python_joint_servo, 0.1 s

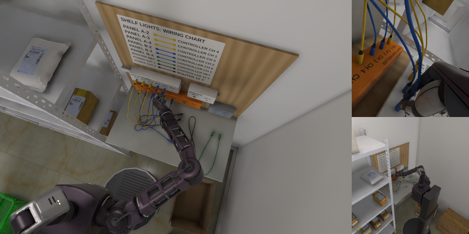R joints 100 45 -123 94 -66 -18 80, 653 -111 1066, 98 4 -21, -4 100 1, 0, tips 13 31 104, 14 46 106, 5 36 58, -8 35 51, -18 34 46. Torso joints 695. Base. Camera 250 -314 1977, 31 10 -94, 31 -95 1
arm.servo_j([1.740, 0.782, -2.150, 1.643, -1.145, -0.316, 1.404])
arm.gripper.move(0.000)
arm.move_thumb(0.013, 0.031, 0.104)
arm.move_index(0.014, 0.046, 0.106)
arm.move_middle(0.005, 0.036, 0.058)
arm.move_ring(-0.008, 0.035, 0.051)
arm.move_little(-0.018, 0.034, 0.046)
torso.move(0.695)
base.move(0.000, 0.000, 0.000)

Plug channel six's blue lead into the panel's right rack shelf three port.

arm.servo_j([1.666, 0.795, -2.043, 1.548, -1.625, -0.240, 1.828])
arm.move_thumb(0.013, 0.037, 0.103)
arm.move_index(0.015, 0.040, 0.103)
